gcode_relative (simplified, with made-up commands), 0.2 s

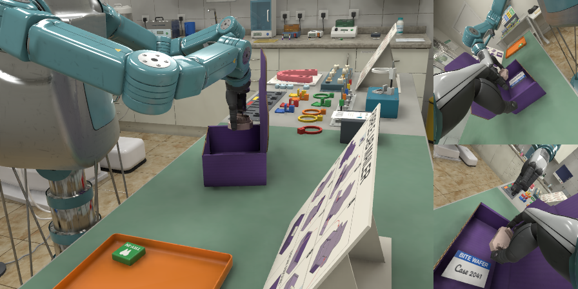R 479 21 971, -1 0 -100, 22 97 -1, 40, tips 16 10 124, 15 85 125, 6 45 62. L 460 186 1010, 0 -21 -98, -2 98 -21, 20, tips 15 -22 125, 15 -72 125, 7 -44 74. Base. Camera 468 -1057 1300, -4 94 -34, 100 3 -5

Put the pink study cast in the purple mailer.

T1 G91 G1 X9.2 Y20.4 Z-34.1 A0.0 B0.0 C0.0 S25.4
T2 G91 G1 X0.0 Y0.0 Z0.0 A0.0 B0.0 C0.0 S19.8
